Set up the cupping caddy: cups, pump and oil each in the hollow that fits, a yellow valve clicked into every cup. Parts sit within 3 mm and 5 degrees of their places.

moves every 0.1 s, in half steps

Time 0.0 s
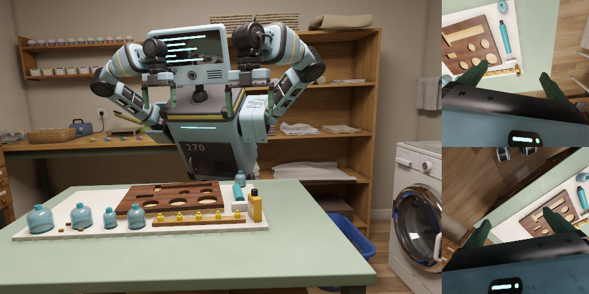C512 R442517524500600500592500461110e379488559 L521521455500600500592499462110e577483505

hold
B501501504
B503503514
B506507528
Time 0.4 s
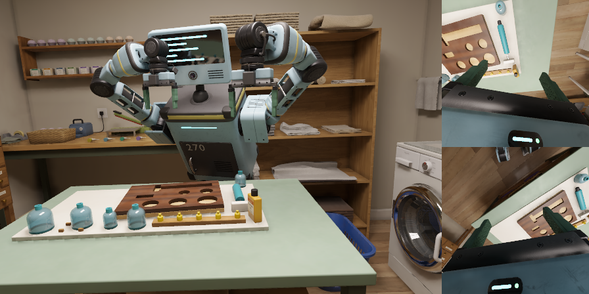C512 R444517522500600500593500464110e380488556 L526521455501600499593499464110e579483506

B508510542
B510513553
B512516563
B514517569
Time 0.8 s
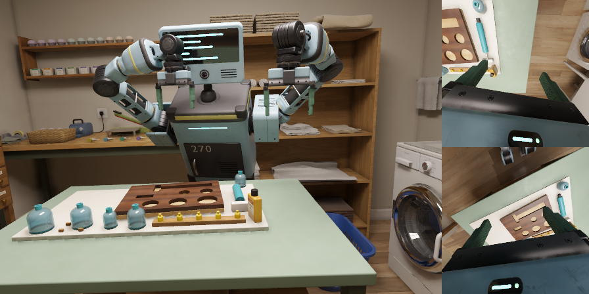C512 R462517508500600500598500480110e392488534 L554521456501600500598499481110e596483514

B514518573
B514518573
B514518570
B513516566
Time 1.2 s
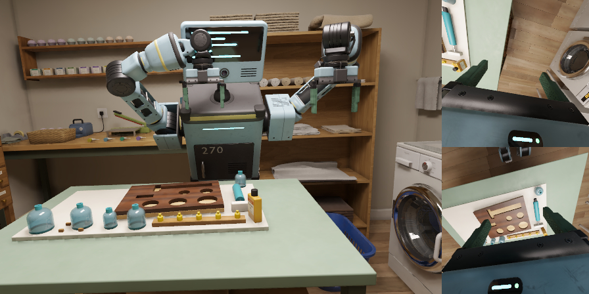C512 R489517495500600500600500502110e414488505 L590521464500600500600500503110e618483531

B511514558
B509512548
B507509536
B504506523
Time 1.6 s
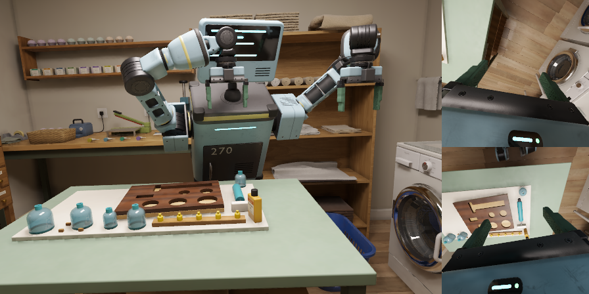C512 R507517490500600500599500516110e433488488 L610521474500600500599500516110e631483545

B502502509
hold
hold
hold
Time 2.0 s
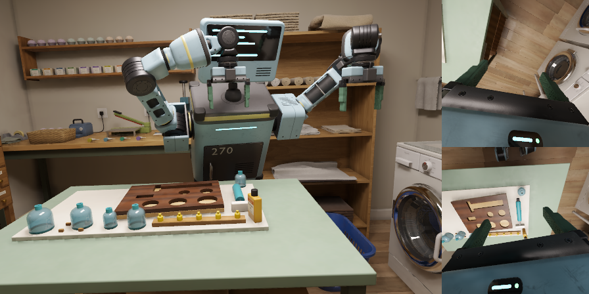C512 R507517490500600500599500516110e435488486 L611521474501600500599499517110e632483546

hold
E498501
E481509
E452523
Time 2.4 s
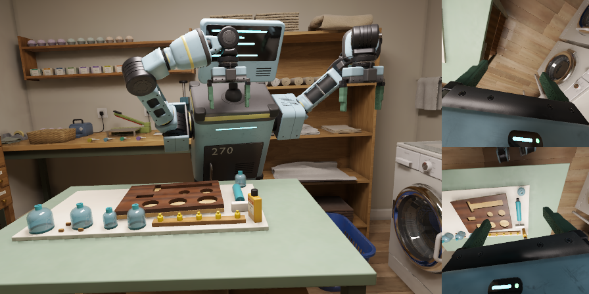C512 R507517490500600500599500516110e435488486 L611521474501600500599499517110e632483546

E421538
E402548
E403548
E425537
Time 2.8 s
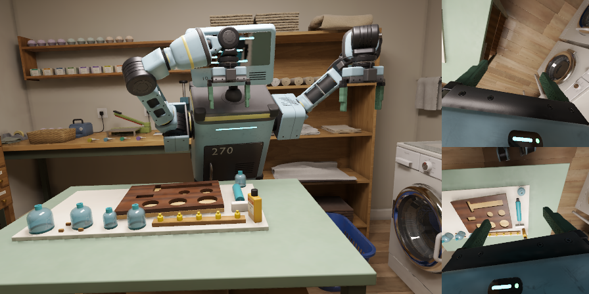C512 R507517490500600500599500516110e435488486 L611521474501600500599499517110e632483546

hold
hold
hold
hold
hold
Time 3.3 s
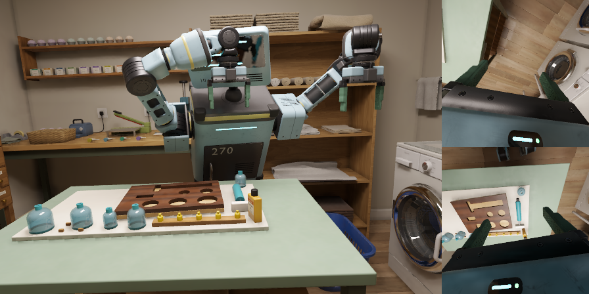C512 R507517490500600500599500516110e435488486 L611521474501600500599499517110e632483546

hold
hold
R504524499500502500489
R508552500500506500472
R510576499500508500500
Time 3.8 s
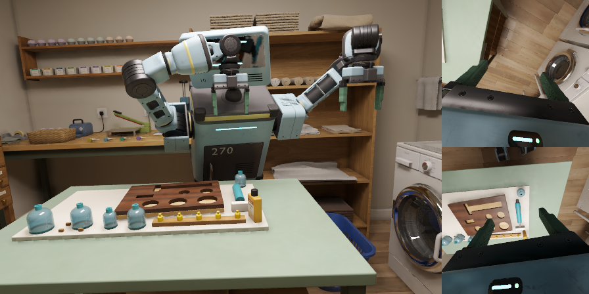C512 R508525490500600500599500513087e435490485 L611521474501600500599499517110e632483546

R512588499500508500468e499530482
R515596500500510500500e505532480
R516600500500510500488e507536478
R516604500500510500500e511536479
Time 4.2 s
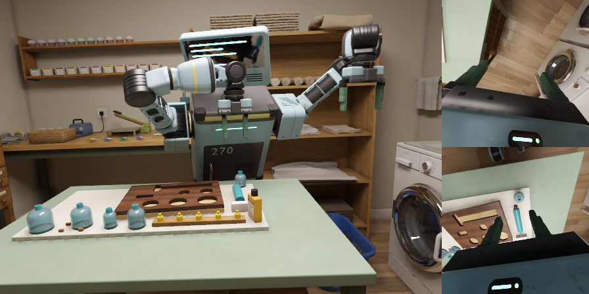C512 R512547490500600500600500506056e436498480 L611521474501600500599499517110e632483546

R516602500500510500500
R515588500500508498500
R511574501500506498500
R508556500500506500500
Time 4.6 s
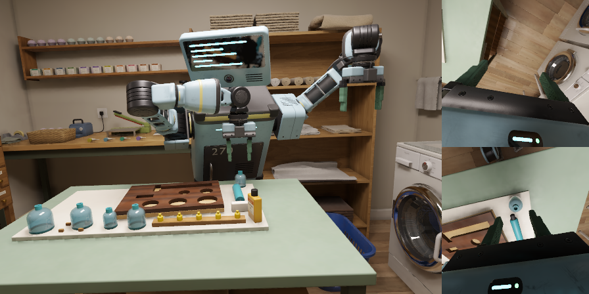C512 R514565491500600500600500501056e439506476 L611521474501600500599499517110e632483546

R506540500
R504528499500502500500e501508496
R500522500
R500514500
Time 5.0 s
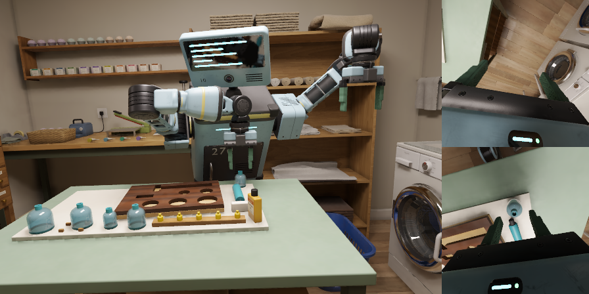C512 R515571491500600500600500499056e440509475 L611521474501600500599499517110e632483546

R500508500
hold
hold
R500500500
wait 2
R499524502
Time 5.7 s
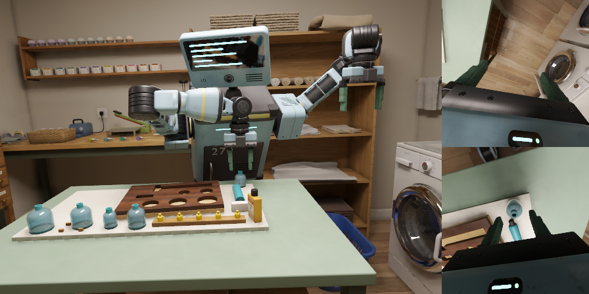C512 R515572491500600500600500499056e440510474 L611521474501600500599499517110e632483546

R497546505
R497550503
R500538500
R500524500
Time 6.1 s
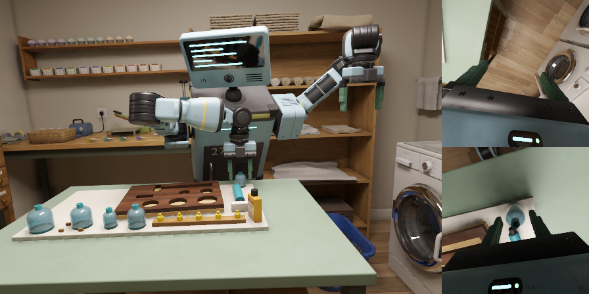C512 R515581491500600500600500499056e441515473 L611521474501600500599499517110e632483546

R500514500
hold
hold
R500500500500500500479
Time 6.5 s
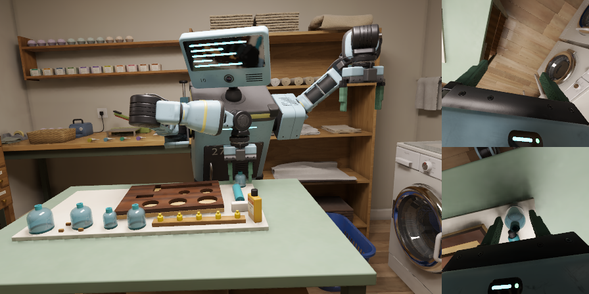C512 R514583491500600500600500499056e441516472 L611521474501600500599499517110e632483546

hold
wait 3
R500500500500500500494
hold
hold
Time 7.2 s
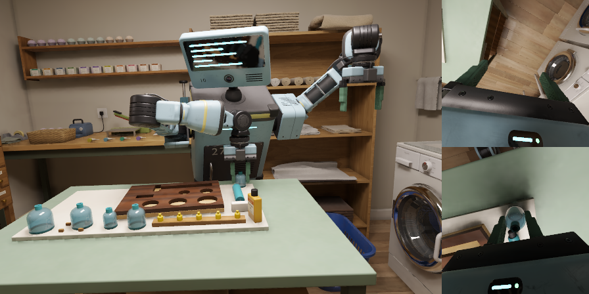C512 R515583491500600500600500499039e441516472 L611521474501600500599499517110e632483546

R498476499e493480506
R492452494
R479442481
R462448462
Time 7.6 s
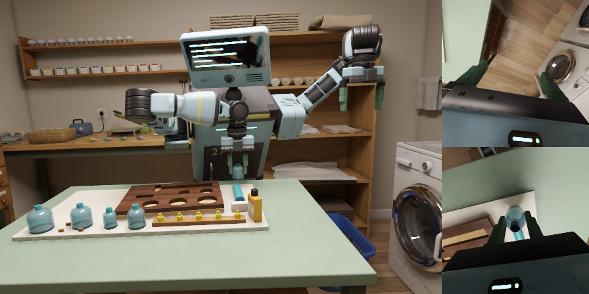C512 R511573488500600500600500499039e438511474 L611521474501600500599500517110e632483546

R443468446
R432490437
R430502433e426514519
R430502433e433512521
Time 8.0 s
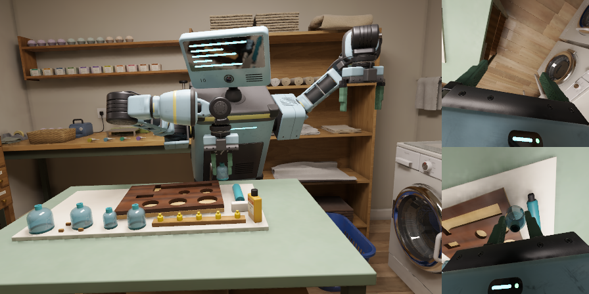C512 R497571474500600500600500499039e422513478 L611521474501600500599499517110e632483546

R440500441e445514518
R449502453e459510517
R462502464
R473502474
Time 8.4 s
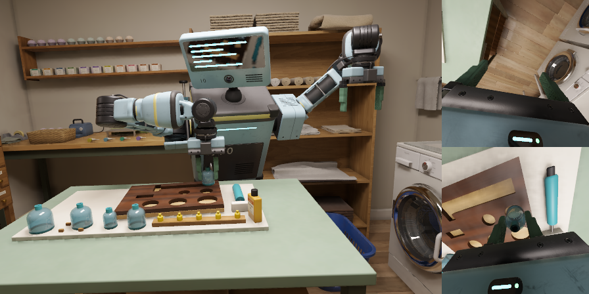C512 R486571465500600500600500499039e412516481 L611521474501600500599499517110e632483546

R486508485
R495516495
R500514500
R502510501
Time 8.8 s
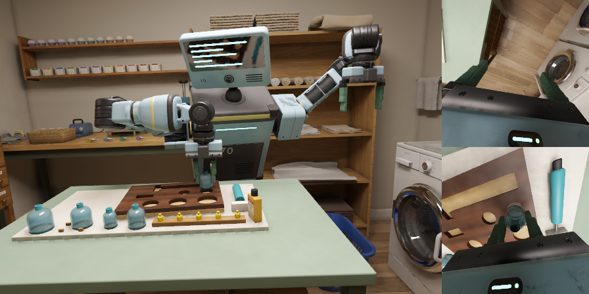C512 R485574464500600500600500499039e411517482 L611521474501600500599499517110e632483546

hold
hold
R500500500
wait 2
R500504500
R500508500
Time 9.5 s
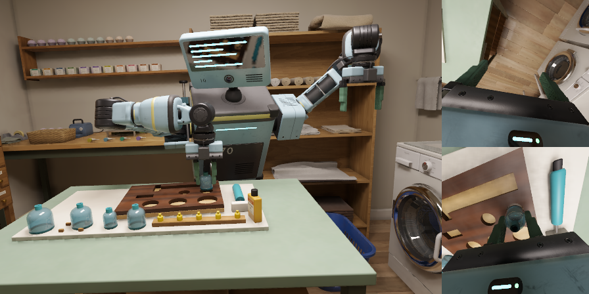C512 R485575464500600500600500499039e411518481 L611521474501600500599499517110e632483546

R498510500
R498510500
R500512500
R502514500
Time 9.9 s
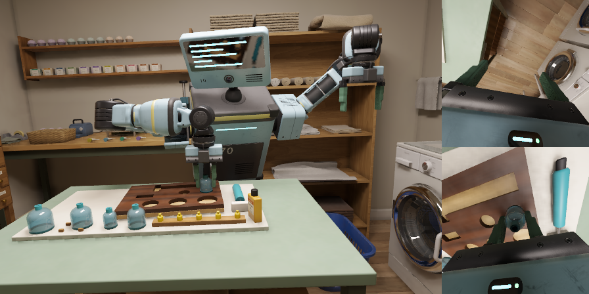C512 R485577464500600500600500499039e411519481 L611521474501600500599499517110e632483546

R500512500
R500510500
R500506500
R500504500
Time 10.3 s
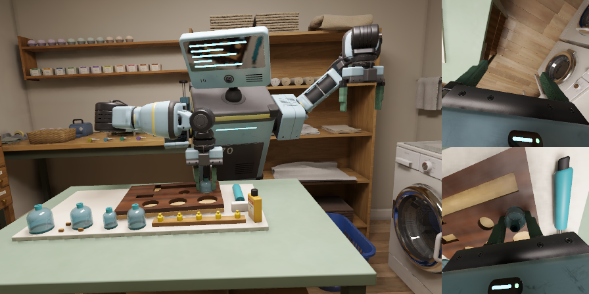C512 R485579464500600500600500499039e411520481 L611521474501600500599499517110e632483546

hold
hold
R500500500500500500513
hold
hold
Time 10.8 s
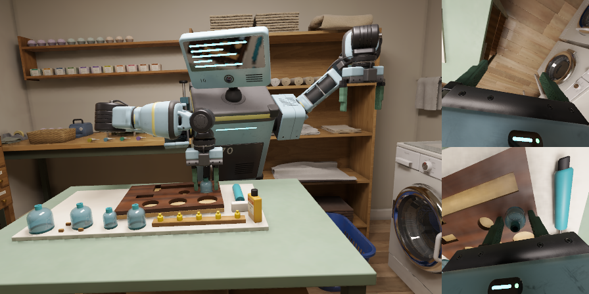C512 R485579464500600500600500499052e411520481 L611521474501600500599499517110e632483546

hold
R500496500
R500474500
R498448499
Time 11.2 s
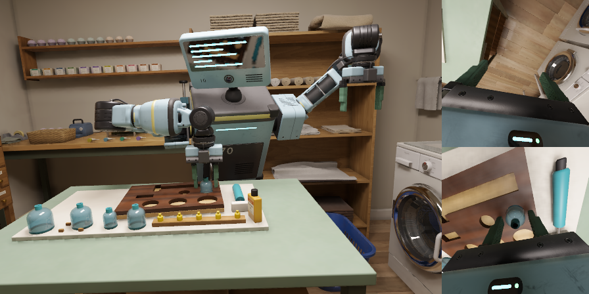C512 R485576464500600500600500499052e411519481 L611521474501600500599499517110e632483546

R486428493e489464515
R465424484500502500505
R437448471500504500500
R413482458500506500503
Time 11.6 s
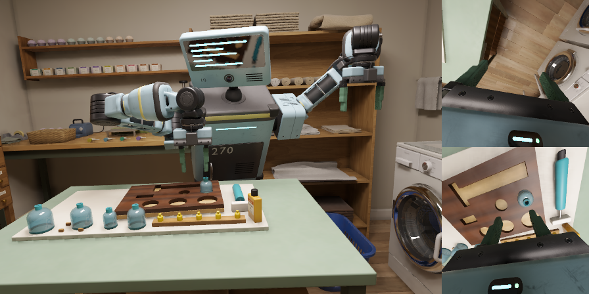C512 R475563459500600500600500497060e405514486 L611521474501600500599500517110e632483546

R403500450500506500500
R401506451500506500504e449518536
R401508453500506500500e454514536
R403506452500506500503
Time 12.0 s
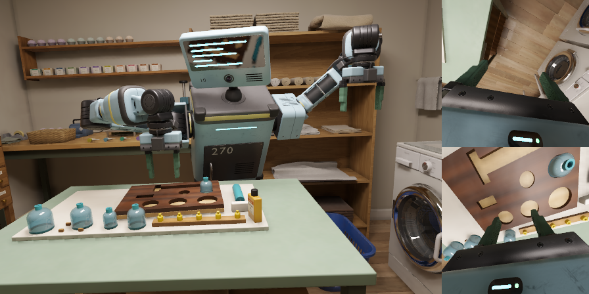C512 R453564448500600500600500493067e394518494 L611521474501600500599500517110e632483546

R403506452500506500500
R403508450499506502500
R401508451499506502500
R403508452500506500500e485504516
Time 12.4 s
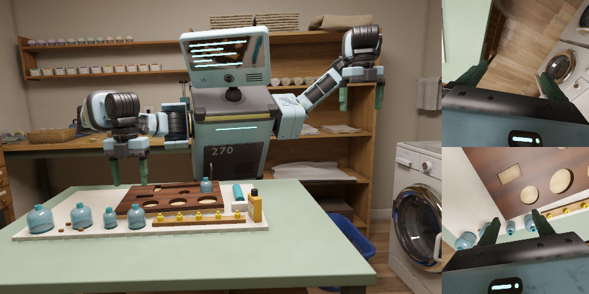C512 R432566438500600500599500488067e388522499 L611521474501600500599499517110e632483546

R403508452500508500500
R403506452498508500500
R415506458498506500500
R431506464
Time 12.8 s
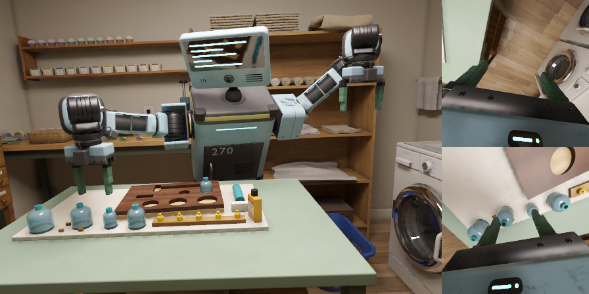C512 R412567428501600500599499483067e386524500 L611521474501600500599499517110e632483546

R450504473499502502500
R465504482
R481510490500502500500
R495516495
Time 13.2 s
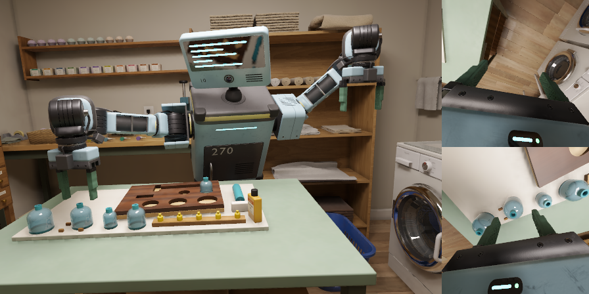C512 R405569425500600500598500482067e387524499 L611521474501600500599499517110e632483546

R500514498
R500508500
R500504500
hold
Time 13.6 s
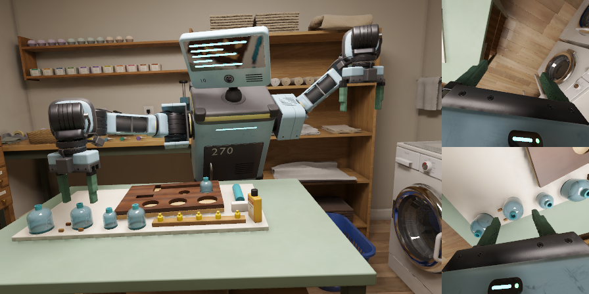C512 R405571425500600500598500482067e387525499 L611521474501600500599499517110e632483546

hold
hold
R497528503
R493556504
R492558502
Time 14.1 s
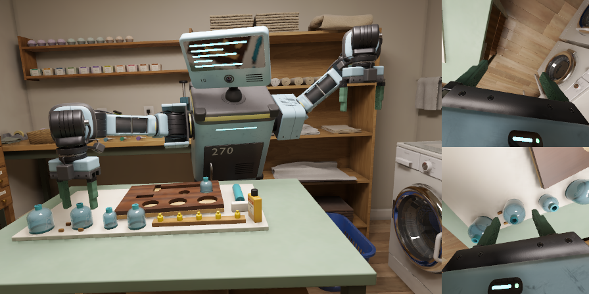C512 R405577425500600500598500482067e386527499 L611521474501600500599499517110e632483546

R498540499
R500524500
R500512500
R500504500
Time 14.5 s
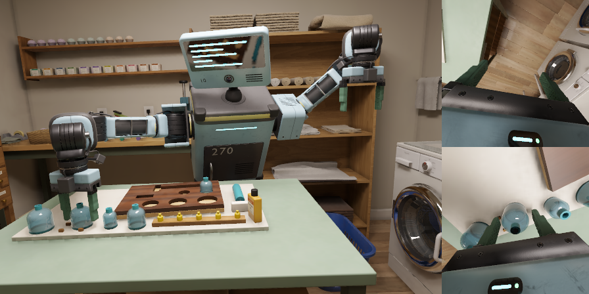C512 R404583425500600500598500482067e386530500 L611521474501600500599499517110e632483546

hold
R500500500500500500480
R500500500
hold
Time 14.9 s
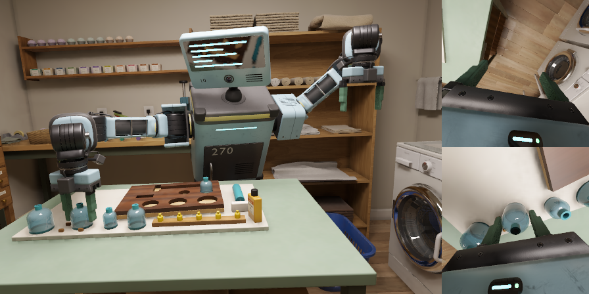C512 R404583425500600500598500482052e386530500 L611521474501600500599499517110e632483546

hold
hold
R500500500500500500494
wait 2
R500474500e502484501
R504448501
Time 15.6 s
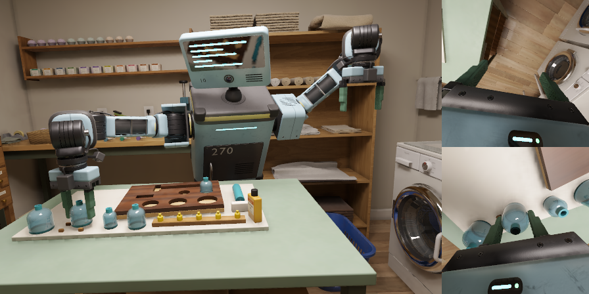C512 R404579425500600500598500482051e386528500 L611521474501600500599499517110e632483546

R523430509
R545432515
R571454521
R593482526
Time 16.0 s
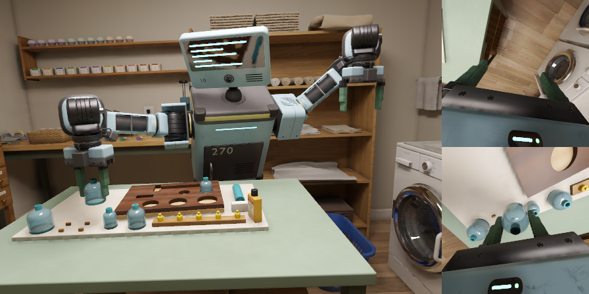C512 R416568429500600500598500482051e387524499 L611521474501600500599499517110e632483546

R602500530
R603504532e515490486
R601504532e522484480
R603502532
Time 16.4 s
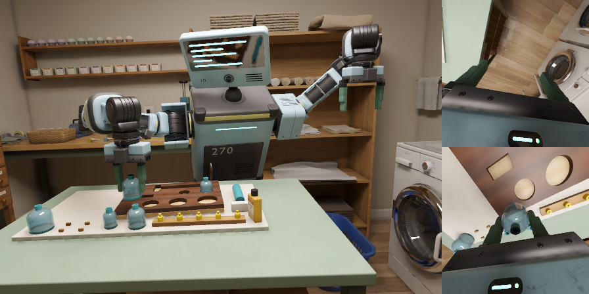C512 R439568436500600500598500482051e390522496 L611521474501600500599499517110e632483546

R602504530
R600504530
R589504527
R571504521500500500500
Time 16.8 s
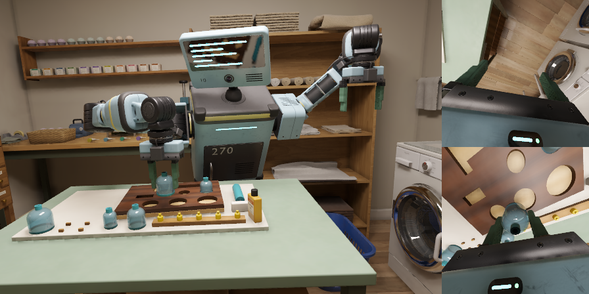C512 R460569442500600500598500482051e398521489 L611521474501600500599499517110e632483546

R551510514e525490483
R531516509e516494490
R514518505
R502520501
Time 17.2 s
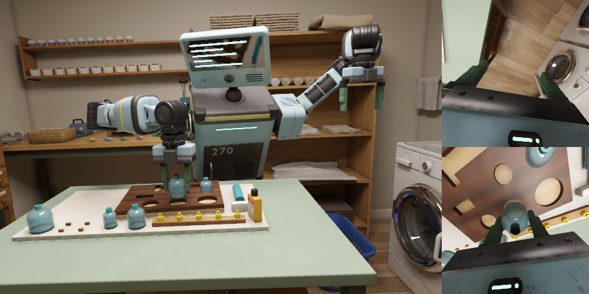C512 R466573444500600500598500482051e402520486 L611521474501600500599499517110e632483546

R498514500
R500508500
hold
R500502498
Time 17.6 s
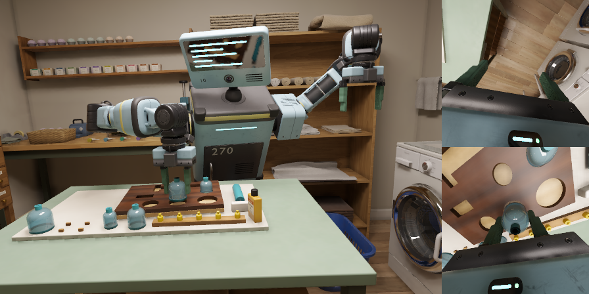C512 R466574444500600500598500482051e402521486 L611521474501600500599499517110e632483546

hold
hold
hold
R498504500
R498510500
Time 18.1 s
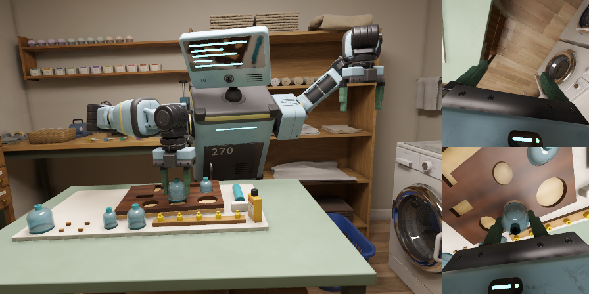C512 R465575443500600500598500482051e402521486 L611521474501600500599499517110e632483546

R498512500
R500510500
R500510500
R500512500
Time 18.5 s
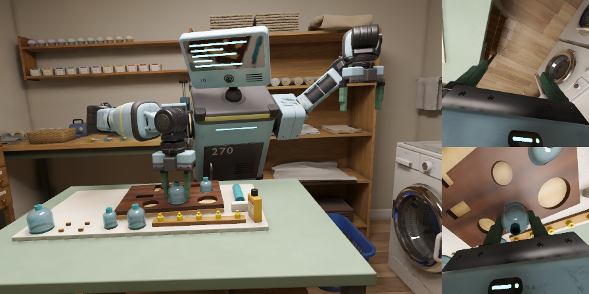C512 R465577443500600500598500482051e401522486 L611521474501600500599499517110e632483546

R500512500
R500510500
R500508500
hold
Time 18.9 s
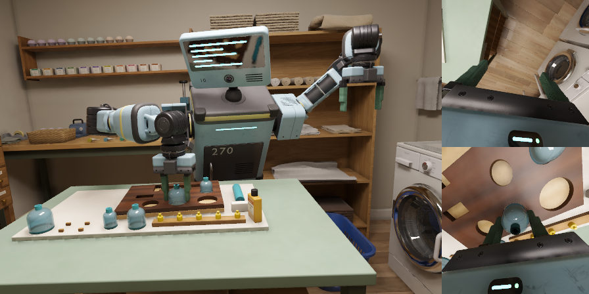C512 R465579443500600500598500482051e401523486 L611521474501600500599499517110e632483546

hold
R500502500500500500513
hold
hold
hold
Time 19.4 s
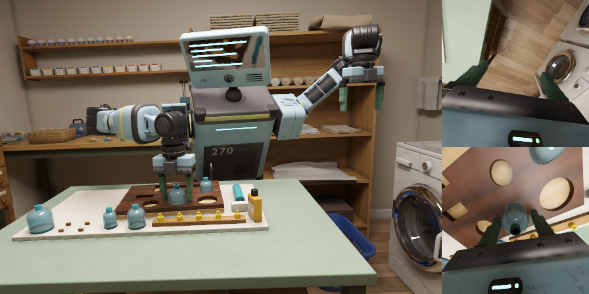C512 R465580443500600500598500482064e401523486 L611521474501600500599499517110e632483546

R500488500
R500466500
R497444497
R489430490500504500500
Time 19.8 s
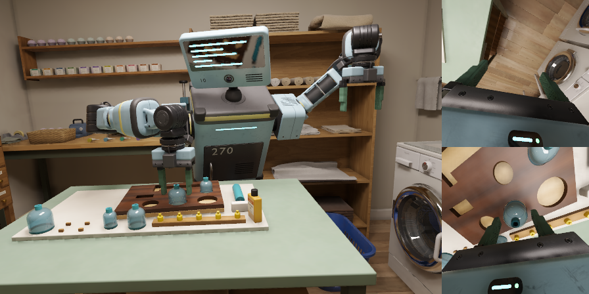C512 R465573443500600500598500482064e401521487 L611521474501600500599499517110e632483546

R478438479500512500500
R462464464500522500500
R454490456502530500500e495494505
R451508453500534500500e497498503
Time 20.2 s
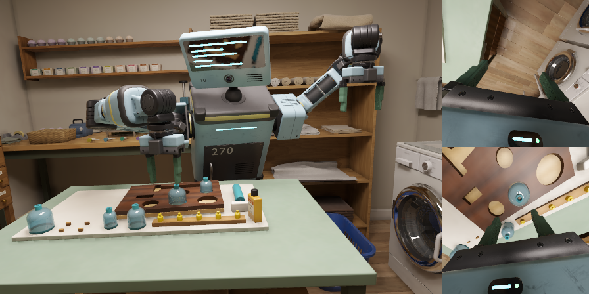C512 R457564436500600500594500467064e401518488 L611521474501600500599499517110e632483546

R450514451500534500500
R450516451500532500500
R453516454500530500500
R462514462500526502500
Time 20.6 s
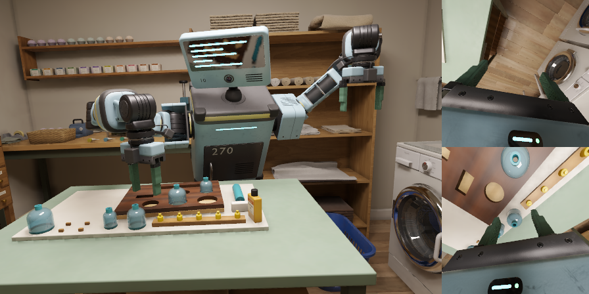C512 R447567426501600500584500445064e401520487 L611521474501600500599499517110e632483546

R470510470499520502500
R478506477498514500500
R486510485500510500500
R494516493
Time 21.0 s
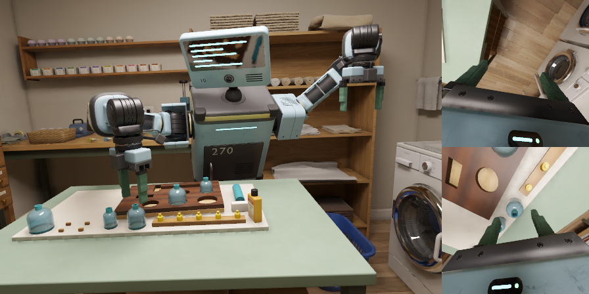C512 R442569421500600500576500435064e402521486 L611521474501600500599499517110e632483546

R500516498
R500510500
R500504500
R500502500
